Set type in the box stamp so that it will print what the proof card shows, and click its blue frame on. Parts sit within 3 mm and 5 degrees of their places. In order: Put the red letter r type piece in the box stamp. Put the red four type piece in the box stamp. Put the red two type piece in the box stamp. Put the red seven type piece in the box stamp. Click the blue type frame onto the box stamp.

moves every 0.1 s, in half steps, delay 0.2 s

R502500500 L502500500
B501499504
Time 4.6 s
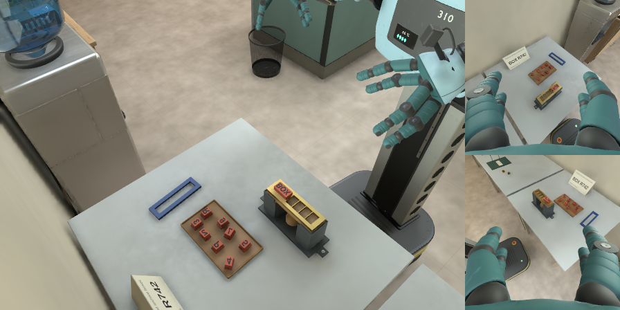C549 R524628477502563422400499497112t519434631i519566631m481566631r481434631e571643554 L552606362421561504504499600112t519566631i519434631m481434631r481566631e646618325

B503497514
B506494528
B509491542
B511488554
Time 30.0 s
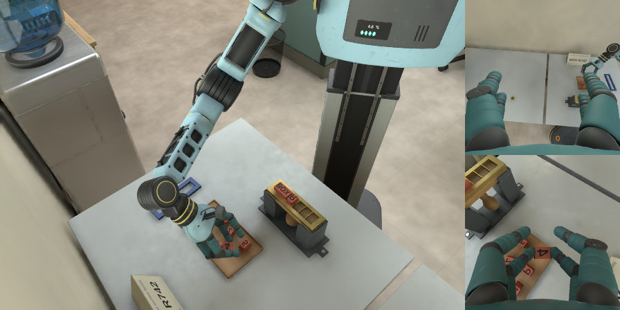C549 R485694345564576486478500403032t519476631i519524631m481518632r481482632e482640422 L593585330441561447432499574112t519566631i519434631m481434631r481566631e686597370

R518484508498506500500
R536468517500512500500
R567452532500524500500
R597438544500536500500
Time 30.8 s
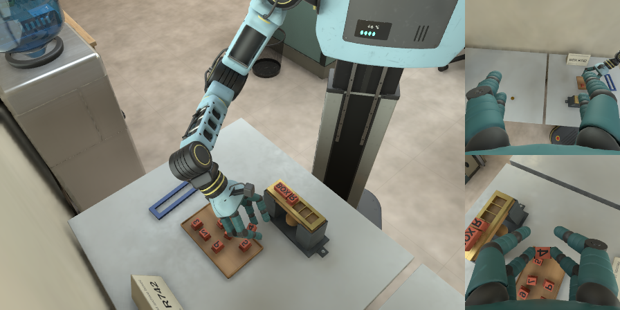C549 R505682354555577468452499413032t519476631i519524631m481518632r481482632e487649446 L593585330441561447432499574112t519566631i519434631m481434631r481566631e686597370

R633486559498552496500
R615506551498542496500
R579530536500528496500
R546544521500516498500
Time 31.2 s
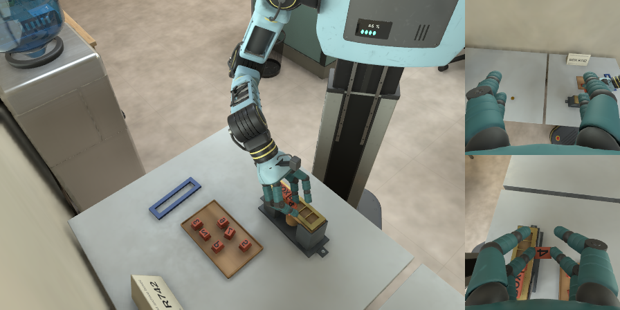C549 R528678363544576452427499432032t519476631i519524631m481518632r481482632e503652465 L593585330441561447432499574112t519566631i519434631m481434631r481566631e686597370

R518548508
R504542504
R500526504
hold
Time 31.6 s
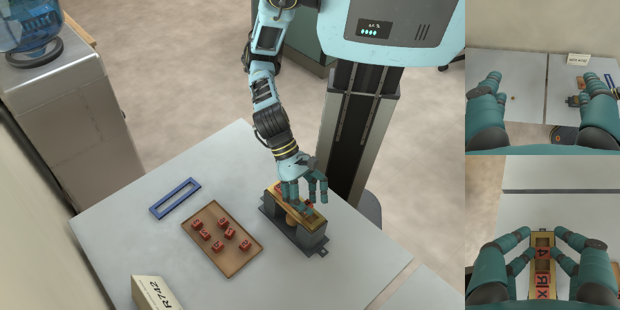C549 R533686366541576449422500437032t519476631i519524631m481518632r481482632e509652470 L593585330441561447432499574112t519566631i519434631m481434631r481566631e685597370

hold
hold
hold
hold
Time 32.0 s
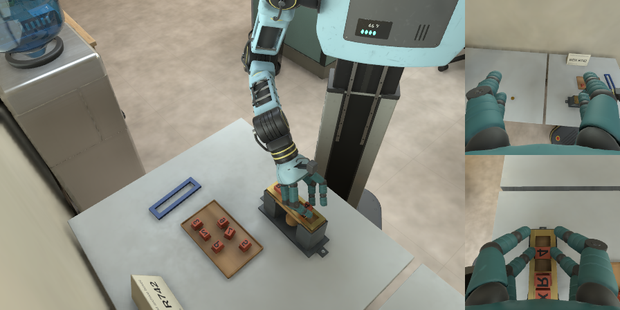C549 R533687366541576449422500437032t519476631i519524631m481518632r481482632e509652470 L593585330441561447432499574112t519566631i519434631m481434631r481566631e686597370

R500502500
hold
R500504500
R500504500
R500508502
R500510502
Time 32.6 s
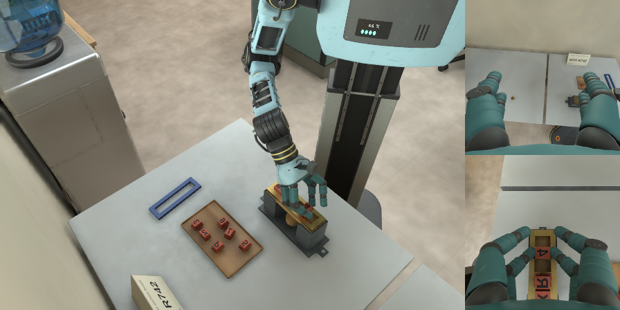C549 R533688366541576449422500437032t519476631i519524631m481518632r481482632e509652470 L593585330441561447432499574112t519566631i519434631m481434631r481566631e686597370

R500510502
R500510502
R500508502
R500506502
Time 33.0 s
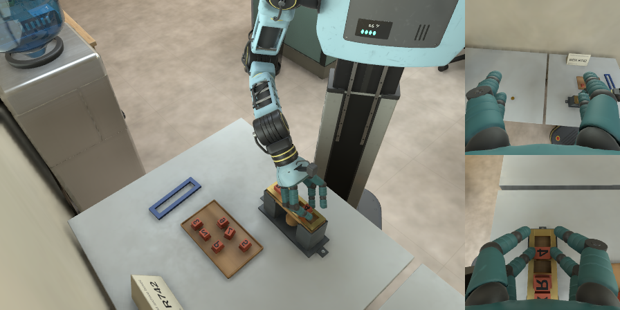C549 R533690366541576449422500437032t519476631i519524631m481518632r481482632e509652470 L593585330441561447432499574112t519566631i519434631m481434631r481566631e686597370

hold
hold
hold
Rm500498499r500502499
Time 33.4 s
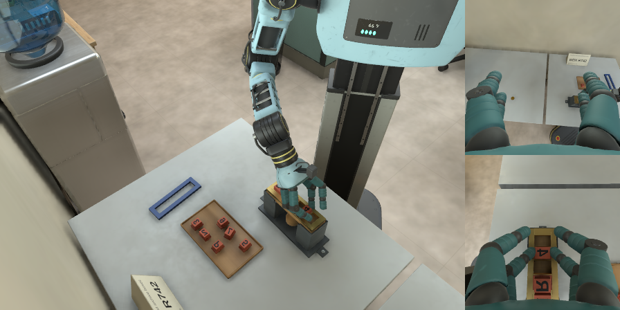C549 R533691366541576449422500437032t519476631i519524631m481518632r481482632e509652470 L593585330441561447432499574112t519566631i519434631m481434631r481566631e686597370

Rm500499500r500501500
Rt500499500i500501500m500501500r500499500
Rt500498500i500502500m500502500r500498500
Rt500501500i500499500
R500498502t500501500
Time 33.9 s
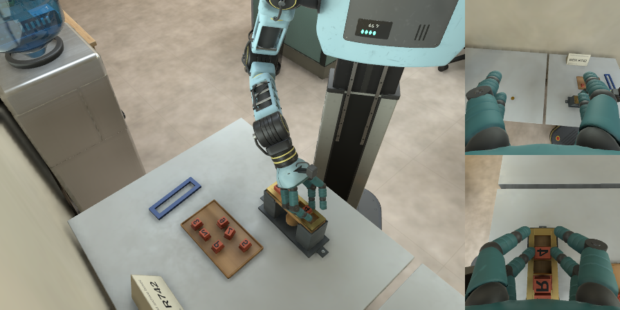C549 R533691366541576449422500437034t519475631i519525631m481520632r481480632e509652470 L593585330441561447432499574112t519566631i519434631m481434631r481566631e686597370

R500482502
R496464502500504502500m500504500r500496500
R478444499506514504500m500505499r500495499
R454434499514526508500m500503499r500496499
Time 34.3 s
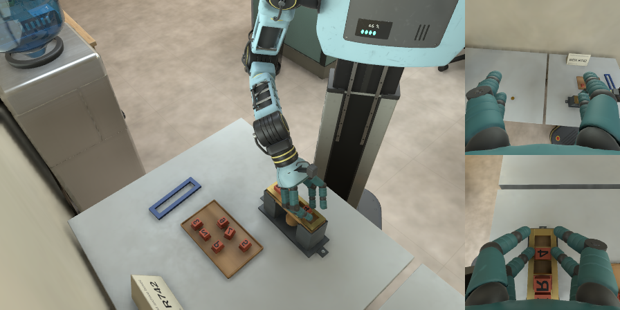C549 R533688366540576449422500438031t519476631i519523631m481521632r481479632e509652470 L593585330441561447432499574112t519566631i519434631m481434631r481566631e686597370

R416442496524546513500i500501500r500498499
R380458493532562517500
R356480491536578515500
R346498490534588511500r500501500
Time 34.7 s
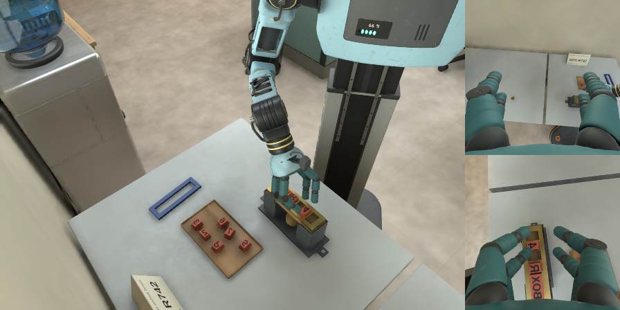C549 R521679365524584451410500456032t519476631i519524631m481524631r481475631e509653466 L593585330441561447432499574112t519566631i519434631m481434631r481566631e686597370

R344516494524594505500
R344530500512596502500
R348544505494598504500
R354556509480596508500
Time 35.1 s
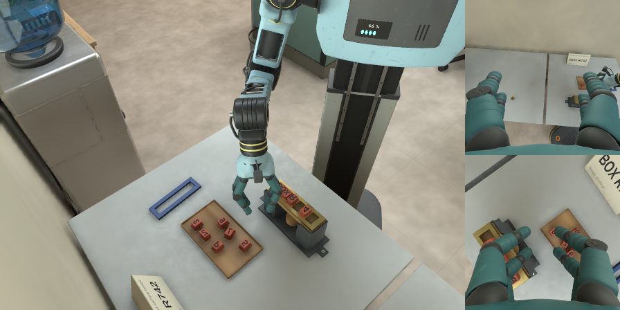C549 R495681363498591459400501507032t519476631i519524631m481524631r481476631e511656456 L593585330441561447432499574112t519566631i519434631m481434631r481566631e686597370

R368574513470590515500e554502515
R382588513467582523500e560502511
R414598512471568525500e562502503
R444596511475552523500
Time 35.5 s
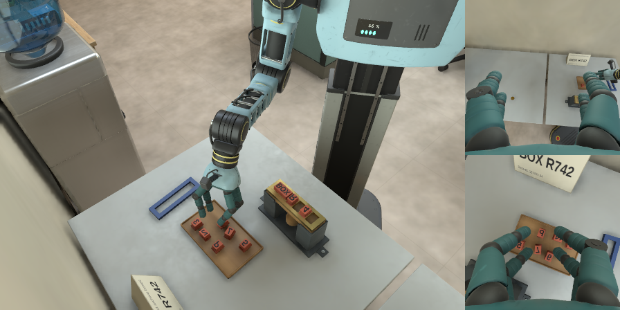C549 R471692364470584455417501556032t519476631i519524631m481524631r481476631e519656457 L593585330441561447432499574112t519566631i519434631m481434631r481566631e686597370

R474582507484532516500
R490562506
R500538504
hold
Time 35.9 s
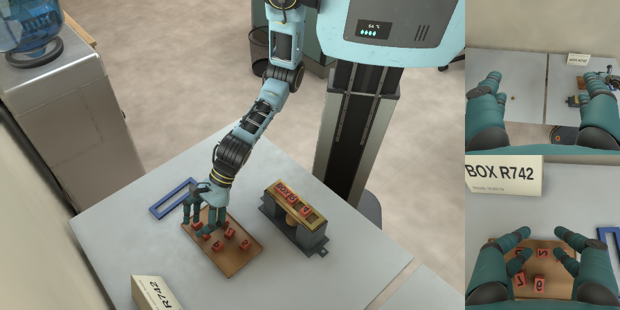C549 R463706365452576456433501574032t519476631i519524631m481524631r481476631e526657456 L593585330441561447432499574112t519566631i519434631m481434631r481566631e685597370

hold
hold
hold
R500508500500502502500
R502516500
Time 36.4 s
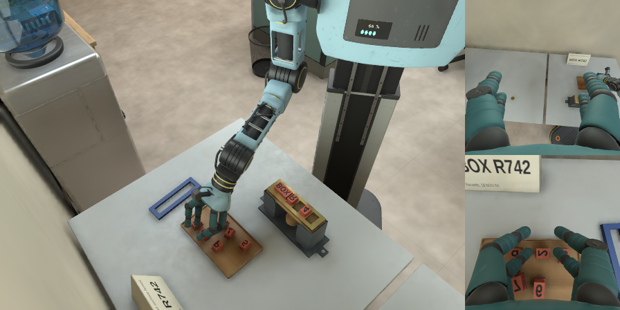C549 R463708365451575456433500574032t519476631i519524631m481524631r481476631e527656456 L593585330441561447432499574112t519566631i519434631m481434631r481566631e685597370

R502524500
R500524500
R500522500
R500518502
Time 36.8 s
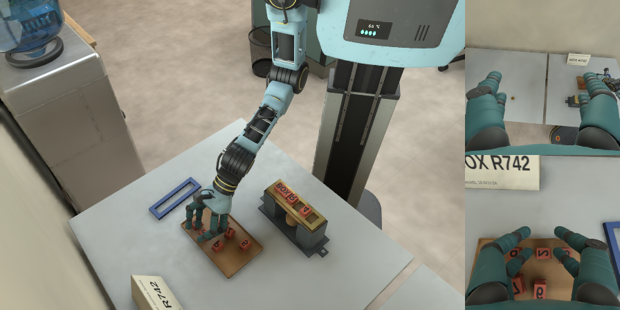C549 R464712365450575456434500575032t519476631i519524631m481524631r481476631e528657454 L593585330441561447432499574112t519566631i519434631m481434631r481566631e685597370

R500512502
hold
hold
hold
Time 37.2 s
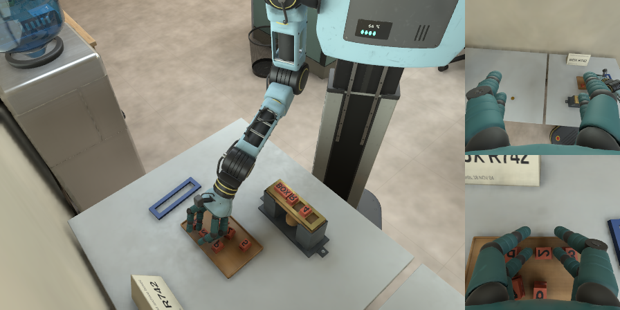C549 R464714364450575456434500575032t519476631i519524631m481524631r481476631e528657454 L593585330441561447432499574112t519566631i519434631m481434631r481566631e685597370

Rr500501500
Rm500495500r500504500
hold
Rr500504500
Rm500495500r500505500
Rm500495500r500505500
Rm500495500r500505500
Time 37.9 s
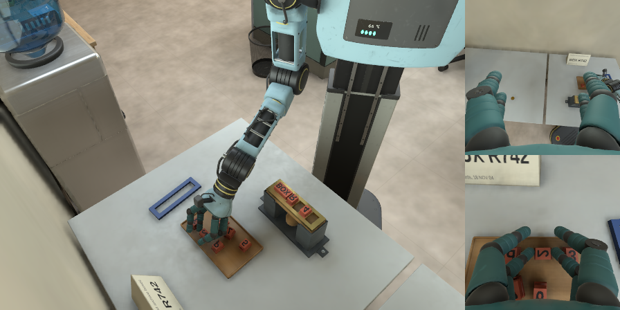C549 R464714364450575456434500575032t519476631i519524631m481520631r481480631e528657454 L593585330441561447432499574112t519566631i519434631m481434631r481566631e685597370

Rm500494499r500506499
Rm500492498r500507498
Rr500508498
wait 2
R500484502
R500466502
R502442502500494500500e492498518
R510426502500486500500e483496528
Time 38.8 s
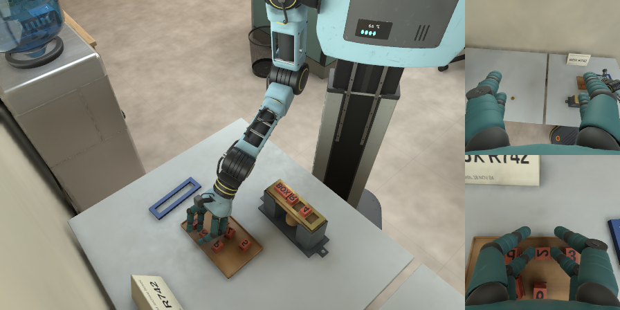C549 R464713365450575456434500575032t519476631i519524631m481518632r481482632e528657454 L593585330441561447432499574112t519566631i519434631m481434631r481566631e685597370

R536408499500468500500e475494549
R566398498500450500500e465488563
R600400494500430500500e452482575
R622410495500418500500e436478575
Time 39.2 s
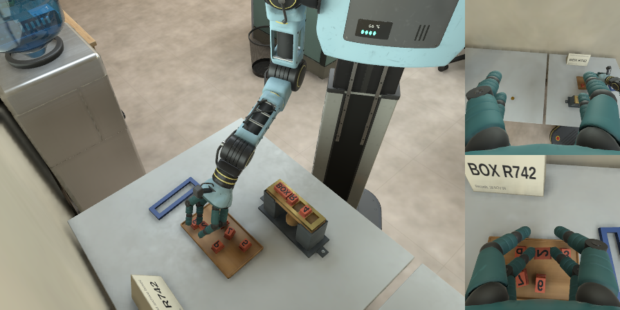C549 R467700364455575451426500567032t519476631i519524631m481518632r481482632e525656461 L593585330441561447432499574112t519566631i519434631m481434631r481566631e686597370

R636426493500410500500e422474566
R642440493500404498500
R644452493500402498500
R648460495500402498500
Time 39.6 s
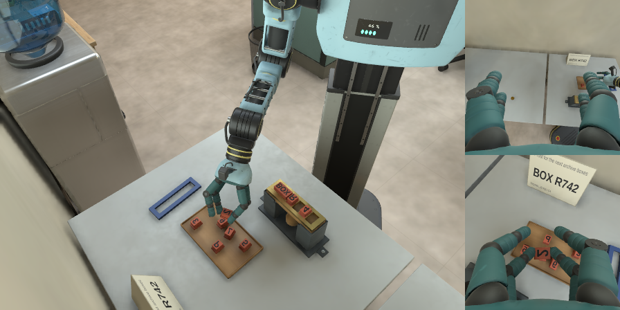C549 R488685363480575437404498528032t519476631i519524631m481518632r481482632e514652473 L593585330441561447432499574112t519566631i519434631m481434631r481566631e686597370

R652470495500406498500
R654478498500410498500
R646494497500422498500
R630510499500436498500
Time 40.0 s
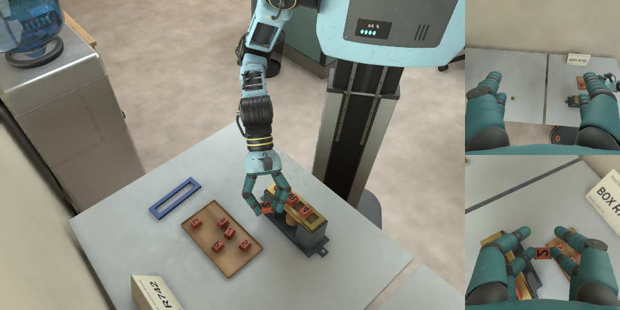C549 R514679362516575436404498473032t519476631i519524631m481518632r481482632e501649471 L593585330441561447432499574112t519566631i519434631m481434631r481566631e686597370

R594530498500456496500
R558544499500472496500
R526546503
R508540502
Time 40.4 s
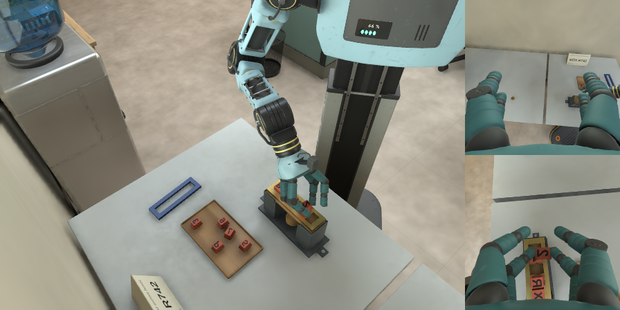C549 R535681361537575446418499442032t519476631i519524631m481518632r481482632e498651465 L593585330441561447432499574112t519566631i519434631m481434631r481566631e686597370

R500526502498498500500
R500514502500498500500
R500504502
hold
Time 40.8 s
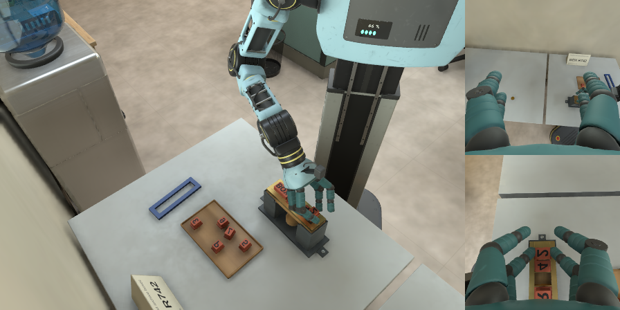C549 R537687361540575447421499439032t519476631i519524631m481518632r481482632e498651465 L593585330441561447432499574112t519566631i519434631m481434631r481566631e686597370

hold
R500500502
R502502502498498500500
R502504502
R500506502500498500500
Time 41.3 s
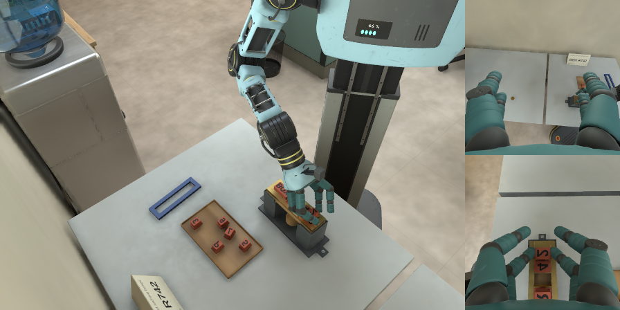C549 R537688361541575448421500438032t519476631i519524631m481518632r481482632e498651465 L593585330441561447432499574112t519566631i519434631m481434631r481566631e686597370

R500508502
R500510502
R500510502
R500510502
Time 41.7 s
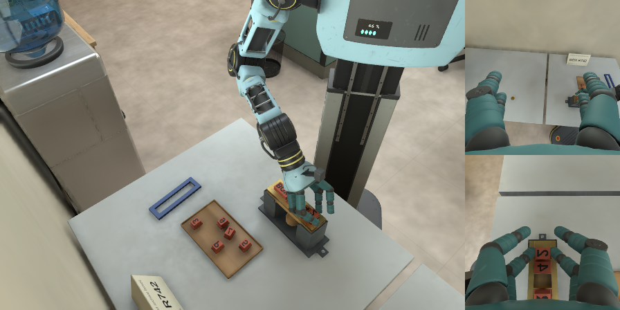C549 R537689361541575448422500438032t519476631i519524631m481518632r481482632e498651465 L593585330441561447432499574112t519566631i519434631m481434631r481566631e686597370

R500508502
R500506502
hold
hold
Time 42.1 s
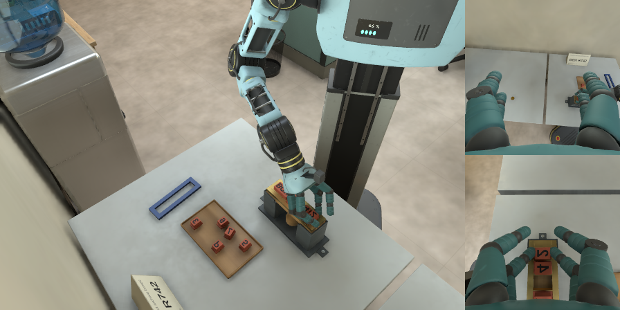C549 R537691361541575448422500438032t519476631i519524631m481518632r481482632e498651465 L593585330441561447432499574112t519566631i519434631m481434631r481566631e686597370

Rm500498499r500506498
Rm500499500r500502500
Rt500499500i500501500m500501500r500499500
Rt500498500i500502500m500502500r500497500
Rt500501500i500499500
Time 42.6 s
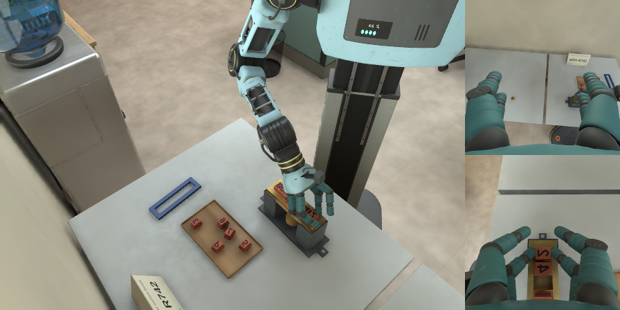C549 R537691361541575448422500438033t519476631i519524631m481520632r481482632e498651465 L593585330441561447432499574112t519566631i519434631m481434631r481566631e686597370

R500498502t500501500i500498500
R500484502
R498468502500496502500
R492450502504480504500m500505499r500494499
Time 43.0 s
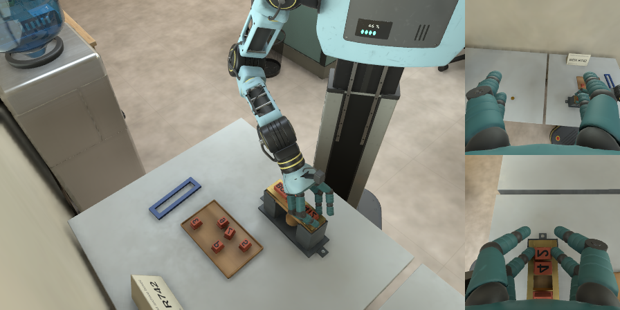C549 R537690361541575448422500438031t519476631i519523631m481521632r481480632e498651465 L593585330441561447432499574112t519566631i519434631m481434631r481566631e686597370

R486444502508460508500m500504499r500495499
R470448503514436514500i500501500r500497499
R454456507516420520500
R442468509513408524500
